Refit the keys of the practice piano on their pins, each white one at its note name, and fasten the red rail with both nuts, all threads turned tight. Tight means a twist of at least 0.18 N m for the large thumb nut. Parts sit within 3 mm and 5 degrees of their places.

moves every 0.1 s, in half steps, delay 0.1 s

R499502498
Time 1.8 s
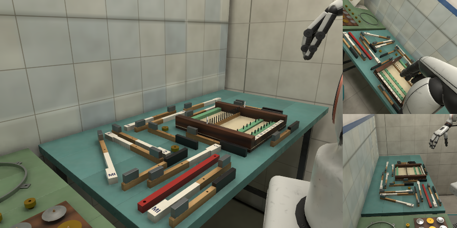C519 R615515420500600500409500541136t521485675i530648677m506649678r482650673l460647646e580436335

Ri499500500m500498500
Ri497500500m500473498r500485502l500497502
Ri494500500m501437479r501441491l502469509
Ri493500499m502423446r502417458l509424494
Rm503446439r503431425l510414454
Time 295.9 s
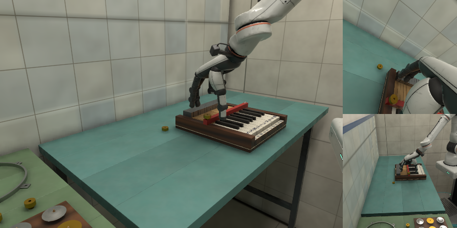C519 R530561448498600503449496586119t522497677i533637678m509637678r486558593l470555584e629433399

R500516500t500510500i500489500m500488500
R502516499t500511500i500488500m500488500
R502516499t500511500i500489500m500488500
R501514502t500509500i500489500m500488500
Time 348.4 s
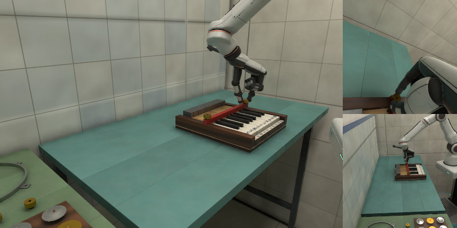C519 R576565496503600503596496527008t523545677i523585679m510563598r486559589l470558580e607445425

Rt500495500
Rt493498500i506502500
Rt485503500i513498500
Rt482508500i517493500
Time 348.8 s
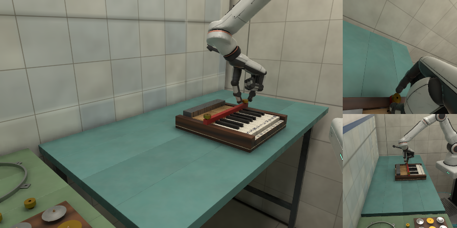C519 R576565496503600503596496527015t519540677i526589679m510563598r486559589l470558580e607445425

Rt487509499i512491499
Rt496510499i503490498
Rt507513499i495487497
Rt512515498i492485495
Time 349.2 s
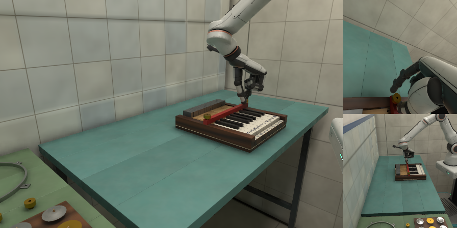C519 R576565496503600503596496527000t505550676i539578677m510563598r486559589l470558580e607445425

Rt514510499i494489497
Ri494490496
Rt514509498i494490496
Rt514510497i493490495
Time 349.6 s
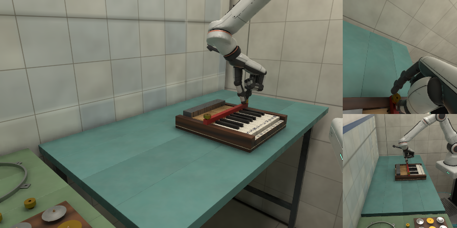C519 R576565496503600503596496527000t507550677i536578678m510563598r486559589l470558580e607445425

Rt515511496i493489494
Rt516513495i493488494
Rt515515495i494486494
Rt512517495i496485495
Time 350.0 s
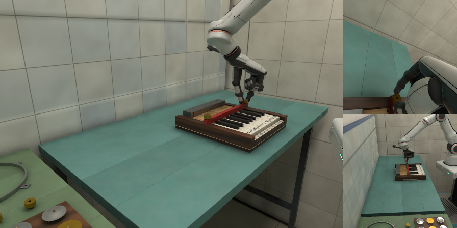C519 R576565496503600503596496527007t515545677i529583678m510563598r486559589l470558580e607445425

Rt509517495
Rt502499499i498501500
Rt501496500i499504500
Rt500495500i499505500
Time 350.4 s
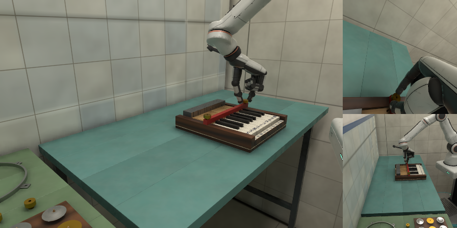C519 R576565496503600503596496527010t523543677i522585678m510563598r486559589l470558580e607445425

Rt495497500i503503500
Rt488501500i511500500
Rt483506500i516495500
Rt484509500i515492500
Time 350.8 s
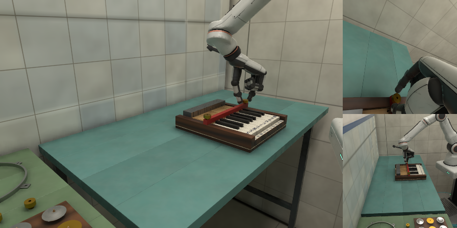C519 R576565496503600503596496527015t518540677i526589678m510563598r486559589l470558580e607445425

Rt493510499i507491499
Rt503512499i498488498
Rt511514499i493485496
Rt514510500i493489497
